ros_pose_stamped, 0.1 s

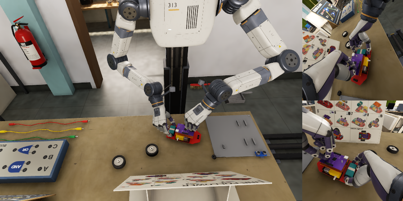R 380 -60 25, 17 51 -84, 96 -27 2, 33, tips 20 14 124, 16 81 125, 6 44 73, -10 40 65, -22 40 58. L 398 31 72, -1 2 -100, -38 92 2, 0, tips 13 -42 122, 20 -51 124, 7 -44 75, -10 -41 67, -21 -40 60. Base. Camera 932 -108 771, -72 -5 -70, -1 100 -7
right_pose: {position: {x: 0.3798, y: -0.0603, z: 0.0248}, orientation: {x: -0.763, y: -0.583, z: -0.229, w: 0.159}}
right_gripper: {position: 0.0334}
right_thumb: {thumb_x: 0.0201, thumb_y: 0.0138, thumb_z: 0.1239}
right_index: {index_x: 0.0157, index_y: 0.0808, index_z: 0.1249}
right_middle: {middle_x: 0.0061, middle_y: 0.0437, middle_z: 0.0732}
right_ring: {ring_x: -0.0096, ring_y: 0.0400, ring_z: 0.0651}
right_little: {little_x: -0.0216, little_y: 0.0397, little_z: 0.0585}
left_pose: {position: {x: 0.3976, y: 0.0313, z: 0.0717}, orientation: {x: 0.196, y: -0.981, z: -0.011, w: 0.004}}
left_gripper: {position: 0.0000}
left_thumb: {thumb_x: 0.0131, thumb_y: -0.0418, thumb_z: 0.1224}
left_index: {index_x: 0.0203, index_y: -0.0505, index_z: 0.1235}
left_middle: {middle_x: 0.0068, middle_y: -0.0445, middle_z: 0.0750}
left_ring: {ring_x: -0.0096, ring_y: -0.0409, ring_z: 0.0669}
left_little: {little_x: -0.0211, little_y: -0.0399, little_z: 0.0602}
base: {forward: 0.0000, left: 0.0000, turn_left: 0.000}

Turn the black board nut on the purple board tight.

right_pose: {position: {x: 0.3785, y: -0.0607, z: 0.0147}, orientation: {x: -0.765, y: -0.583, z: -0.220, w: 0.161}}
right_gripper: {position: 0.0317}
right_thumb: {thumb_x: 0.0151, thumb_y: 0.0154, thumb_z: 0.1239}
right_index: {index_x: 0.0154, index_y: 0.0790, index_z: 0.1250}
right_middle: {middle_x: 0.0061, middle_y: 0.0437, middle_z: 0.0725}
right_ring: {ring_x: -0.0096, ring_y: 0.0400, ring_z: 0.0653}
right_little: {little_x: -0.0215, little_y: 0.0397, little_z: 0.0585}
left_pose: {position: {x: 0.4004, y: 0.0312, z: 0.0709}, orientation: {x: 0.196, y: -0.980, z: -0.012, w: 0.004}}
left_thumb: {thumb_x: 0.0092, thumb_y: -0.0478, thumb_z: 0.1214}
left_index: {index_x: 0.0221, index_y: -0.0489, index_z: 0.1229}
left_middle: {middle_x: 0.0068, middle_y: -0.0448, middle_z: 0.0743}
left_ring: {ring_x: -0.0096, ring_y: -0.0409, ring_z: 0.0662}
left_little: {little_x: -0.0206, little_y: -0.0400, little_z: 0.0594}
base: {forward: 0.0000, left: 0.0001, turn_left: 0.000}
